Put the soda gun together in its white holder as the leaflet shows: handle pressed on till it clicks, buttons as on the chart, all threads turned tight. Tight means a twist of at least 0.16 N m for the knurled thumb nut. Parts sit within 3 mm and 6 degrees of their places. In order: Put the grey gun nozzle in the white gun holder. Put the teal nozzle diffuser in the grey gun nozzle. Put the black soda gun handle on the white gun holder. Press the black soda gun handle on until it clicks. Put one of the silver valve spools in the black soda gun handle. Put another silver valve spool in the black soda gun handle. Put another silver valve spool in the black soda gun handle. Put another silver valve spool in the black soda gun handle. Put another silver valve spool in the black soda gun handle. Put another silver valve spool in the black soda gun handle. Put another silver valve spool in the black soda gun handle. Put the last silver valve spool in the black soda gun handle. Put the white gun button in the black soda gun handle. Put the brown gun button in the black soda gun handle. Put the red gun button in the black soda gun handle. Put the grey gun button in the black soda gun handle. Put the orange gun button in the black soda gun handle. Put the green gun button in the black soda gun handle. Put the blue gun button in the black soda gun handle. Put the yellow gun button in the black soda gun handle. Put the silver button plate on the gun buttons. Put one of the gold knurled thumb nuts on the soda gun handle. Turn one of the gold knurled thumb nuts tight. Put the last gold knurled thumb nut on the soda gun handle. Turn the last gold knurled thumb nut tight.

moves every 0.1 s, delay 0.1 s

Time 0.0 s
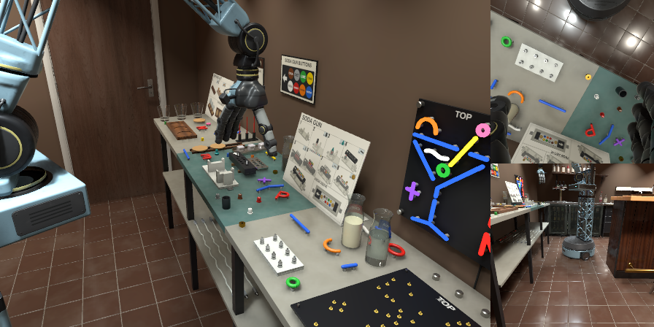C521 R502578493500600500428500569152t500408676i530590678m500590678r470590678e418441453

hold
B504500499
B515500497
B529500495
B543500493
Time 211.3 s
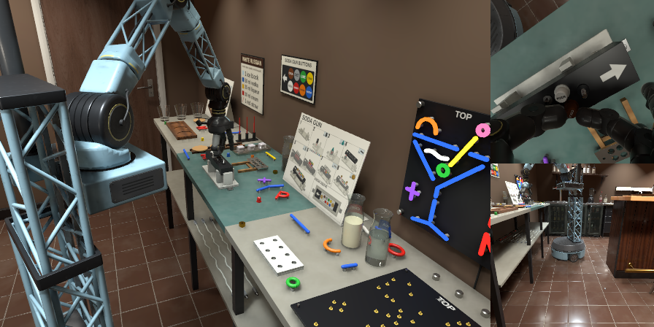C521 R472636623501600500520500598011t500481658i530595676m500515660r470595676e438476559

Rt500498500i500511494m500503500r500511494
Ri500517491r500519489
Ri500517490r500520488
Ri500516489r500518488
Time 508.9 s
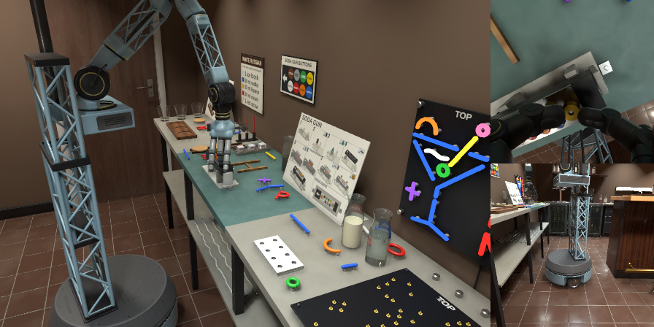C521 R477633601500600500469500405013t500480658i530610669m500516660r470599675e430469648

R498502502500551501500r500497501
R498502502500550501500
R499502502500548501500
R499502502500547501500
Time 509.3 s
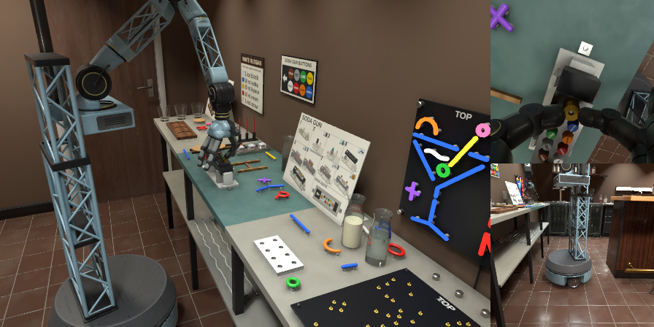C521 R476633601500600500413500451013t500480658i530604673m500516660r470595676e432475659

R499502502500534500500e503513521
R499502502500515500500
hold
R499502502500499501500
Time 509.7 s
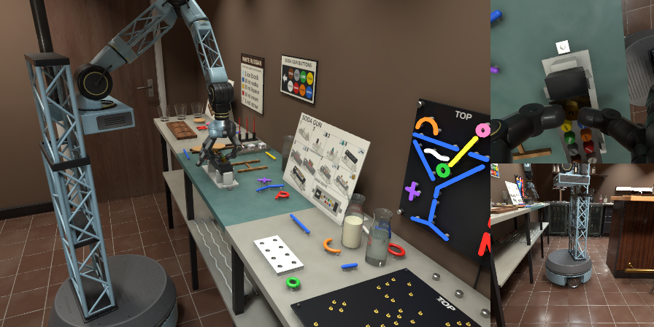C521 R476633601500600500401500488013t500480658i530604673m500516660r470595676e432478664

hold
hold
R499502503500498500500t500512493m500482490r500499500
R499502503500497500500t500505497i500502499m500491496
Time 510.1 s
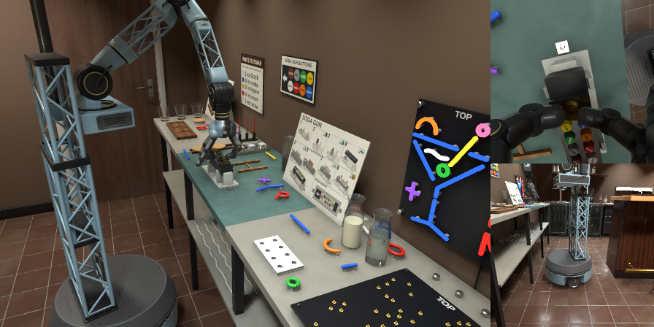C521 R476633601500600500401500488013t500480658i530604673m500516660r470595676e432478665

R499502504500496501500t500499500i500501500m500499500r500501500
R499502503500493501500m500501500r500501500
R499502503500478500500t500499500
R499501501500461500500t500498500i500499501m500502500
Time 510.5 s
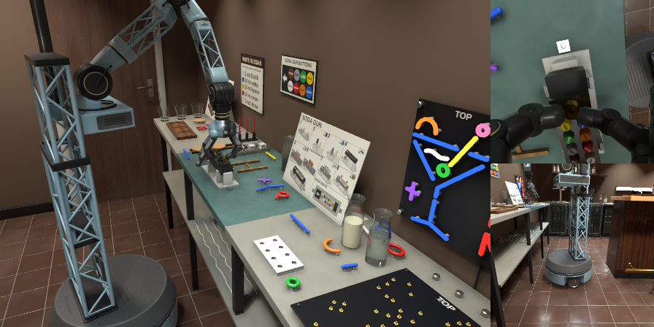C521 R476633602500600500402500481014t500479658i530604673m500517660r470596676e432477663

R499500499500451500500t500497500i500501499m500503500r500503498
R500500499500449500500t500496500m500505500
R501499499500449500500t500497500i500502499
R501499499500450500500t500499500i500503498m500502500r500506497
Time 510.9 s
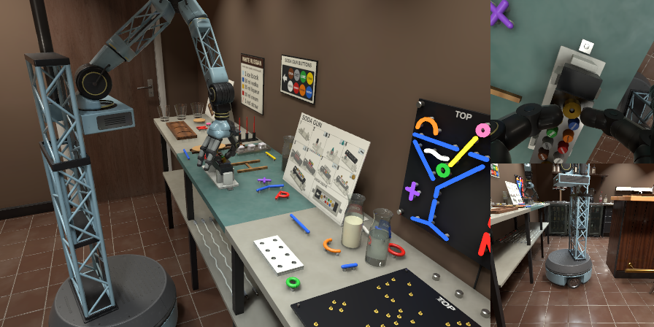C521 R476634602500600500437500423022t500476658i530604672m500521660r470598674e431471652

R501499499500449500500i500512492r500516491
R500499500500448500500t500501500i500508494r500519489
R500499500500447500500i500516488r500518488
R501499500500446500500i500511491r500512491
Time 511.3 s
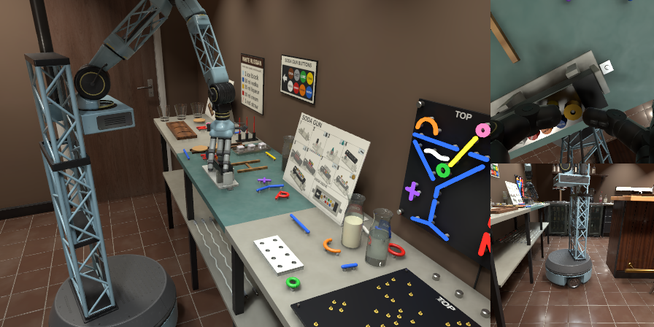C521 R476633602500600499506499400023t500476658i530612668m500522660r470615665e430466641

R501500500500445500500r500507494
R501500501501445500500i500506495
R500500500501445500500i500504496r500502498
R500499500500445500500
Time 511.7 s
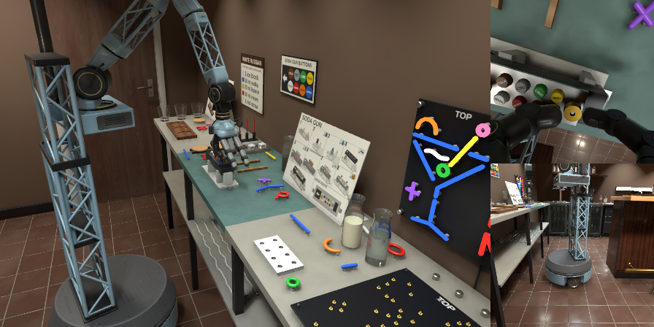C521 R477634602500600500576500435023t500476658i530623659m500522660r470623658e428463628

R500499501500445500500
R500500501500445500500i500501499
R500501500500445500500
R500500500500445500500
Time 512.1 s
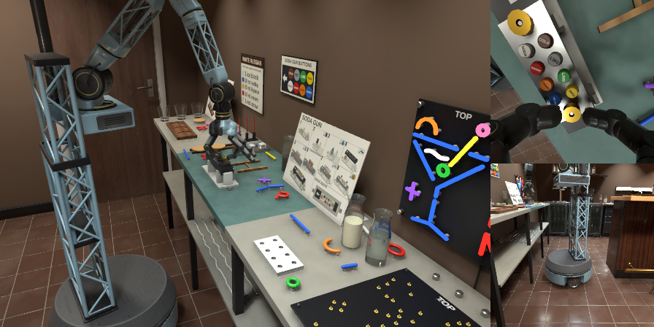C521 R477633602500600499600500509023t500476658i530624657m500522660r470624657e427461618

R499500501500445500500
R499500501501445500500
R499500500501452500500
R500500499500472500500
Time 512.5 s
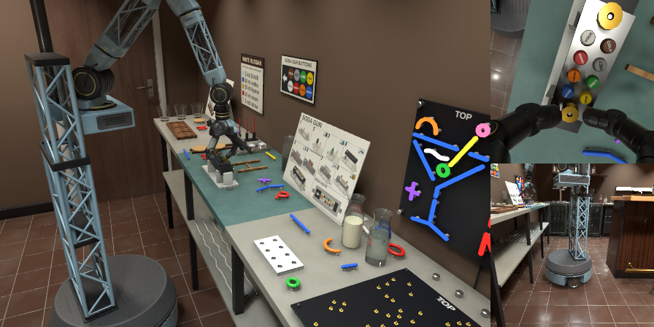C521 R477634603500600500563500578023t500476658i530624657m500522660r470624657e425461607

R500500501500490500500
R500500501
hold
Rm500498500
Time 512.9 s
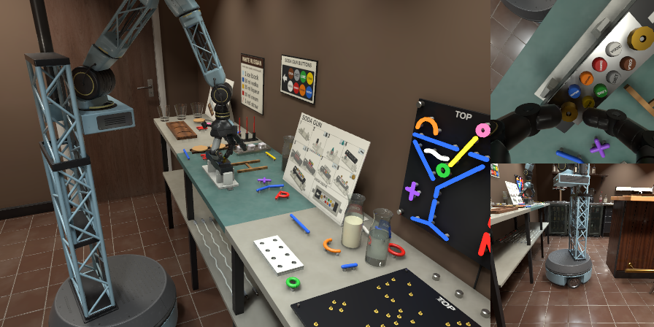C521 R477634603500600500549500587023t500476658i530624657m500522660r470624657e425461606

R500500499500502499500m500495500
R500500499500503499500
R500500498500503500500m500495500
R500500499500503500500m500495500
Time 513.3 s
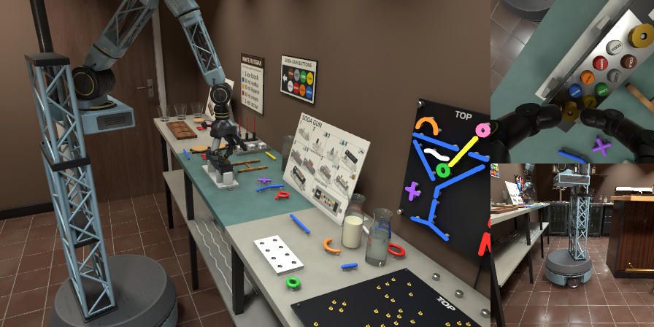C521 R477634602501600500552500586019t500476658i530624657m500518660r470624657e425461606

R500500500500503500500m500495500
R500500500500509500500t500502499i500499501m500497498r500499501
R500500499500528500500t500503499i500496504m500497498r500496504
R500501499500546500500t500504499i500495504m500495498r500494505e504501524
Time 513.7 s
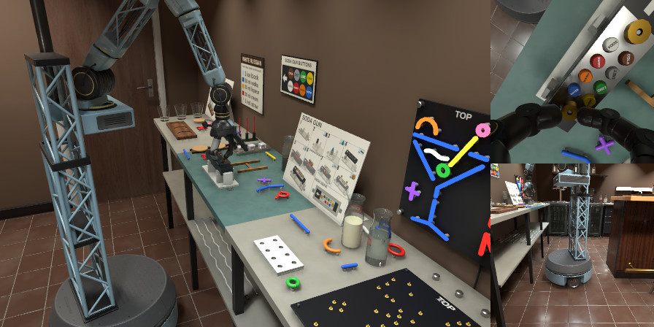C521 R477634602501600500561500579015t500477657i530624657m500515660r470624657e425461608

R500500499500554500500t500504499i500494505m500495498r500495504
R500500499501556500500i500495504m500494498
R500501499501556500500t500505498i500495504m500493497r500496503
R500501500500555501500i500495504m500492496r500495504
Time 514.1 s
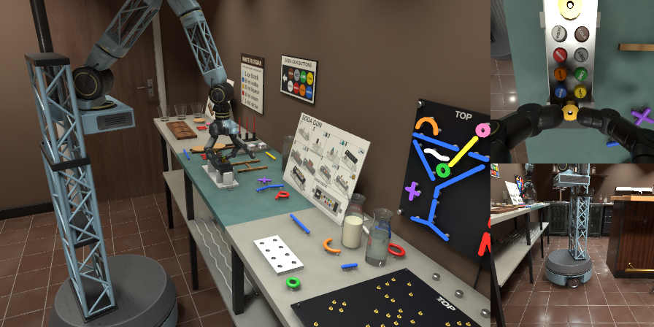C521 R477634601501600500599499514014t500478658i530618663m500515660r470618662e427461618

R499501500500555501500t500505498i500495503m500491496r500494504
R499501500500555500500t500506497i500496503m500490495r500495503
R499501500500555500500i500496502r500496503
R499501500500555501500t500507497i500497502m500489495r500497502e505509535
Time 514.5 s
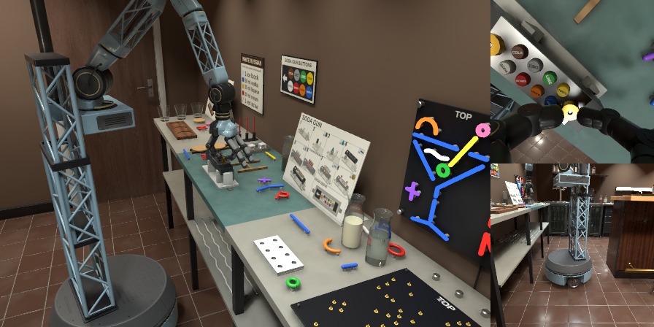C521 R477633601501600500579500439014t500478658i530612667m500515660r470612667e428463629

R499501501500555501500i500497502m500488494r500497502
R499501501499555500500t500508496i500497502m500487494r500496502
R499501501499554500500
R499502501500552501500t500509496i500497502m500486493r500497502
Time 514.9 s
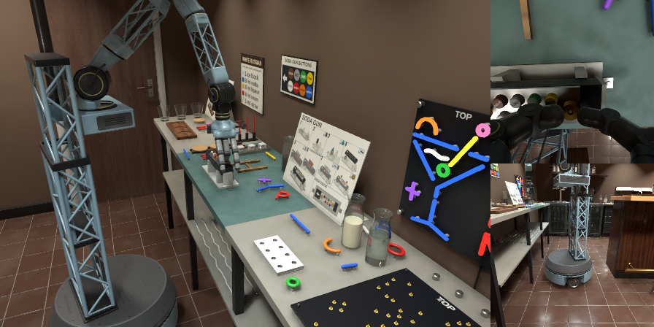C521 R477633601500600500511500401014t500478658i530608669m500516660r470608669e430467643

R499502501500551501500t500509495i500497502m500485492r500497502
R499502501500551501500i500496502m500484491r500497502
R499502502500550500500
R499502502500550500500t500510494i500497502m500482490r500497502
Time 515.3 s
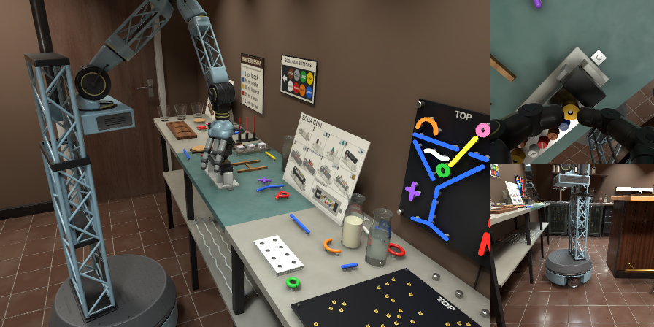C521 R476633601500600500441500419014t500478658i530604671m500516660r470605671e431472654

R499502502500550501500t500511494i500497502r500496502
R500502502500549501500
R500502502500540501500t500512494i500496502m500480489r500496502
R500502501500521500500
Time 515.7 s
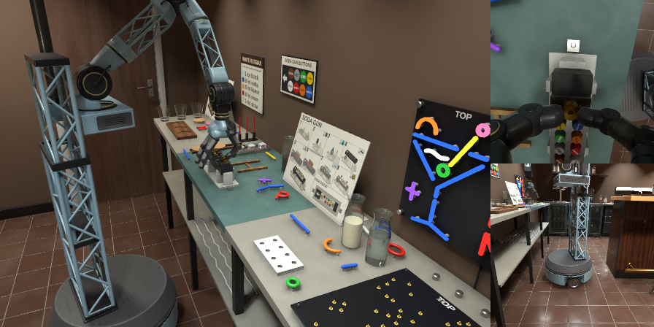C521 R476633601500600501402500482014t500479658i530601673m500516660r470600674e432477663

Rt500512493i500496502m500479488r500497502
R500502500500501500500
R500500500500500500500t500513492i500497501m500478487r500497501
hold
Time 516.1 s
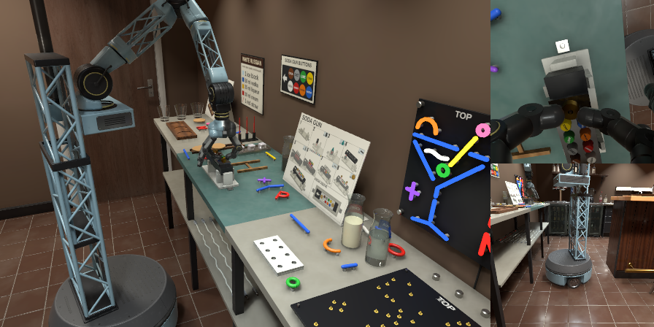C521 R476633601500600500401500487014t500479658i530597675m500516660r470597675e432478664

Ri500498501r500498501
hold
hold
R500500500500499500500t500508496m500486493
R500500501500498501500t500501499m500497499
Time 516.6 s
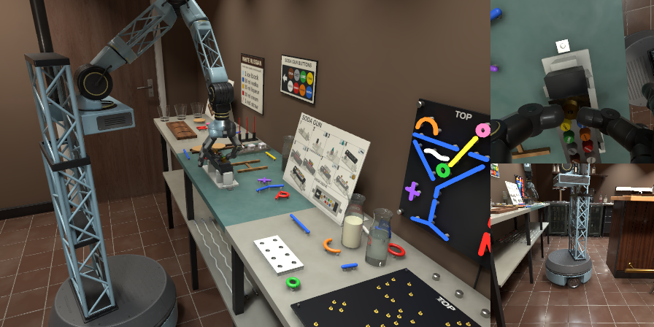C521 R476633601500600500401500486014t500479658i530595676m500516660r470596676e432477664

R500500501500498501500t500499500i500501499m500501500
R501500501500495500500
R500500500500479500500t500498500m500502500r500500499
R500499499500462500500
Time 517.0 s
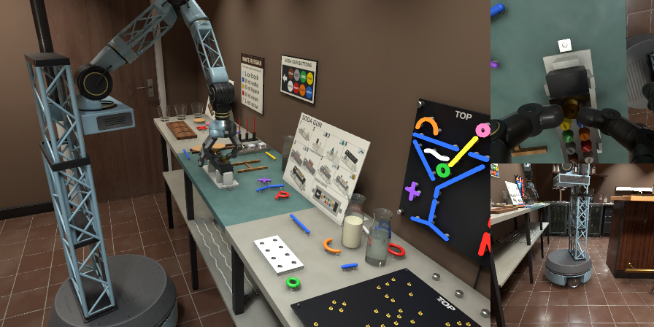C521 R476633602499600500404500473015t500478658i530596675m500517660r470595676e432477662

R501499499500453499500t500496500i500505498m500505500r500506497
R501499499500450499500t500498500i500514492r500515492
R500500499500449500500t500499500i500516491r500516491
R500500499500449500500i500516490r500516490
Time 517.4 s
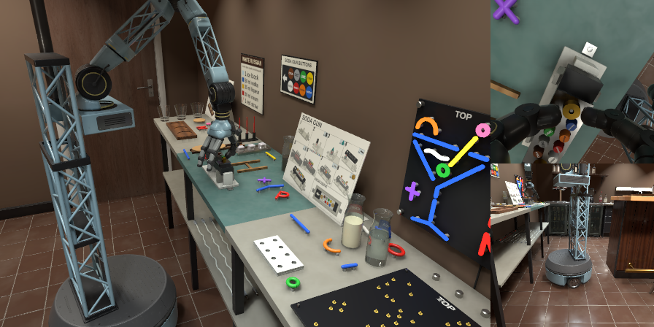C521 R476633601499600500444500417022t500475658i530607669m500521660r470607670e431471651

R501500500500450500500t500501500i500512492r500513491
R501500500500452499500i500511492r500511492
R501500501500468499500i500508493r500508493
R500500500500487500500i500506495r500505495
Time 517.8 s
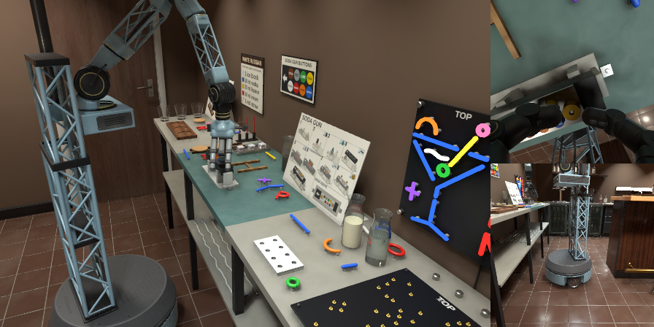C521 R477633601500600500505500400022t500476658i530621660m500522660r470621660e430466642

Rr500503497
hold
Rt500501500m500498500
R500500499500502500500t500505500m500495500r500501500
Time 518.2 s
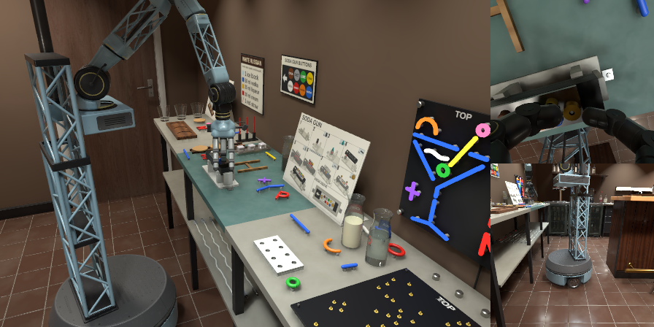C521 R477633601500600500506500400021t500477658i530625657m500521660r470624657e430467642

Rm500495500
R500500500500503500500m500494500
R500500500500503500500t500499500m500494500
R500500500500503500500t500504497i500497502m500491495r500498502
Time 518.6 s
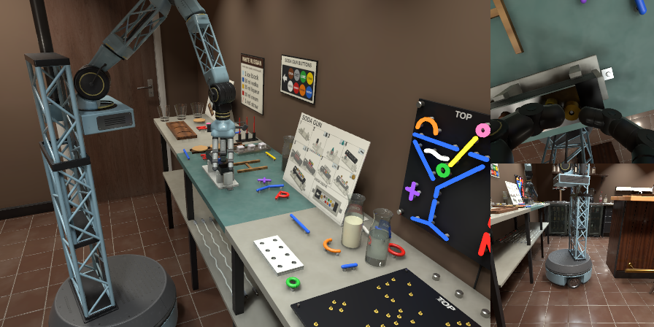C521 R477633601500600500503500400015t500479659i530625657m500517661r470625657e430467642

R500500500500503500500t500510493i500494505m500483489r500495504
R499500501500507500500t500510494i500493506m500485490r500493506
R499500500500512500500t500512494i500492506m500483490r500493506
R500500500500514500500i500492506m500482489r500492506
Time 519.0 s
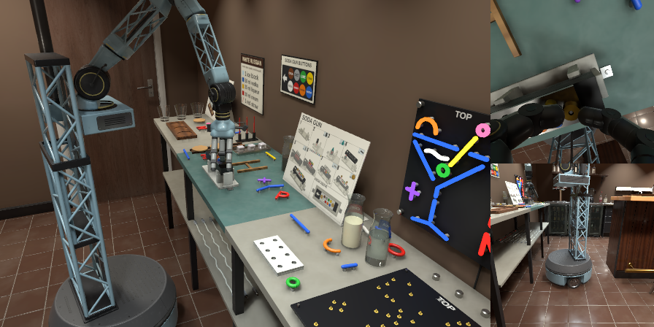C521 R477633601500600500493500400015t500479658i530618663m500517661r470619662e430467643

R500500500500514500500i500492506m500481489
R499500501500511500500t500513493i500492505m500480488
R499500501500508500500i500492505r500494504e501503508
R499501501500506500500m500479487r500493504
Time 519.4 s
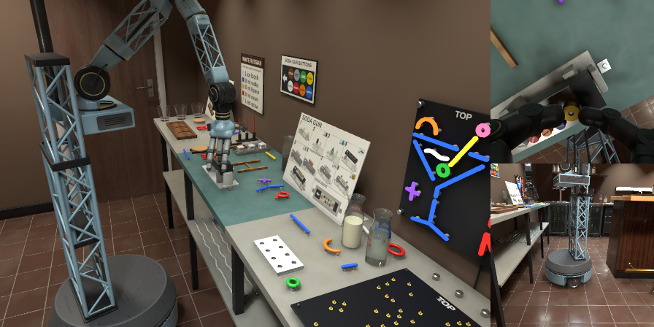C521 R477633601500600500478500402014t500479659i530607670m500517661r470612667e430468646

R499501501500505500500t500514492i500494503m500478487r500493504
R499501501500505500500i500495503m500477486r500495503
R499501501500506500500t500515491i500496502r500494503
R500500500500498500500i500497502m500476485r500494503
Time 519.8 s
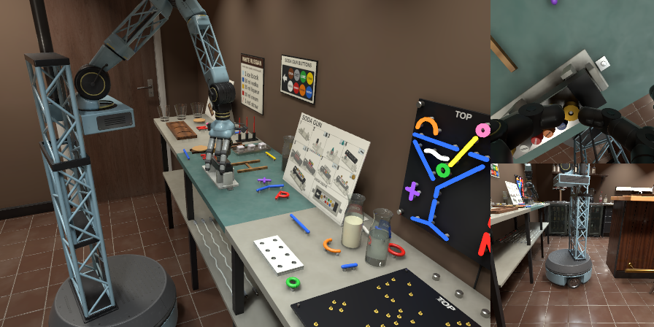C521 R477633601500600500471500404014t500479659i530602673m500517661r470604672e430469647

hold
Rt500516490i500497502m500475484r500497502
hold
Rt500517489i500497501m500474483r500497501
Rt500509495i500499500m500486492r500499500
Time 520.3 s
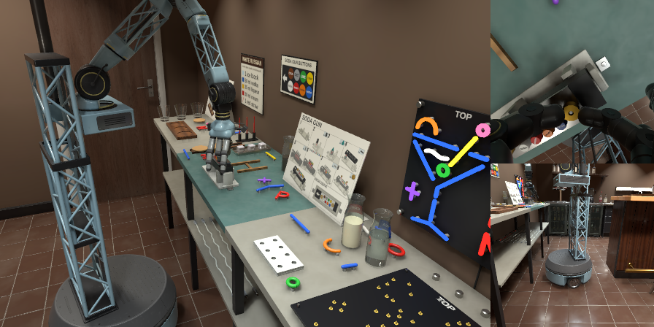C521 R477633601500600500475500403014t500479659i530597675m500517661r470597675e430469647

Rt500500501i500502499m500499500r500501499
Rt500499500m500501500
Rt500499500
Rt500498500m500502500
Rt500498500m500502500r500501500
Rt500495500i500501499m500506500r500502499
Rt500497499i500512492r500513493
Ri500516490m500503499r500516490
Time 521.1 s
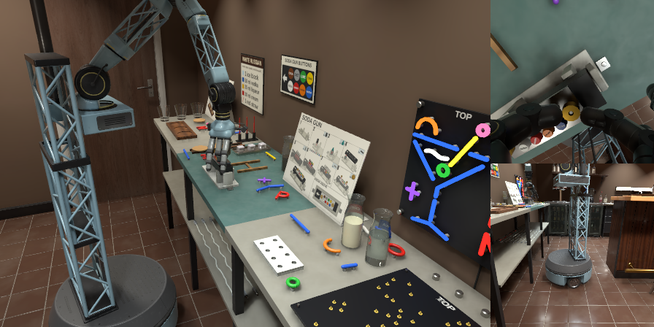C521 R477633601500600500475500403024t500475659i530602672m500522661r470602672e430469647

Rt500500499i500516490r500516489
Ri500512492r500514490
Ri500509493r500510492
Ri500506495
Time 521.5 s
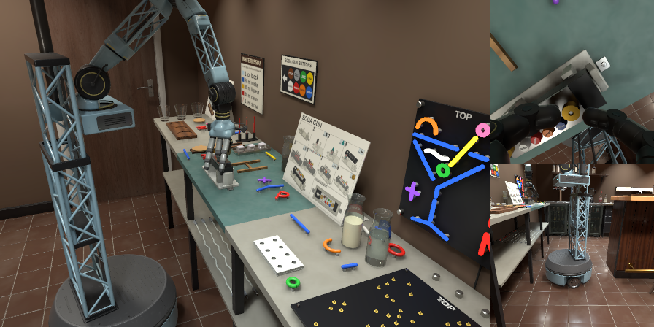C521 R477633601500600500475500403024t500475658i530621660m500522660r470622659e430469647

Ri500503497r500503498
hold
Rt500504500i500502498m500497500
Rt500505500m500495500
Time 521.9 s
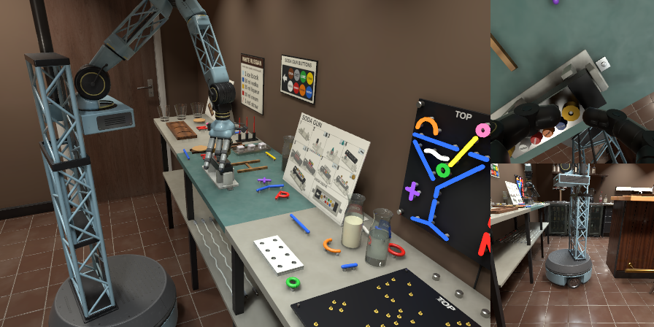C521 R477633601500600500475500403023t500475658i530621660m500522660r470625657e430469647

Rt500505500
Rt500504500m500495500
Rt500499500m500495500
Rm500499500
Rt500505497i500501499m500492495r500497503
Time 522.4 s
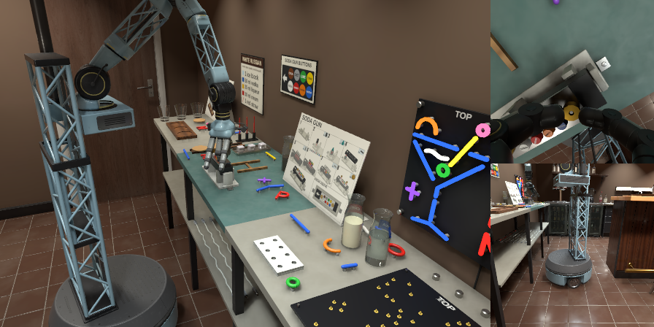C521 R477633601500600500475500403015t500478658i530622659m500517661r470625657e430468647

Rt500511494i500497502m500484490r500493506
Rt500515491i500493505m500477485r500493506
Ri500492506r500492506
Rt500516491i500495504m500476485r500492506
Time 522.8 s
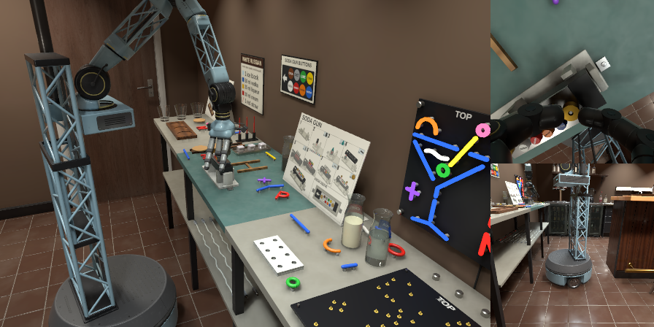C521 R477633601500600500475500403015t500479658i530613666m500517660r470618662e430469647

Ri500498501r500492506
Rr500492505
Ri500499500m500475485r500492505
Ri500495503r500493504
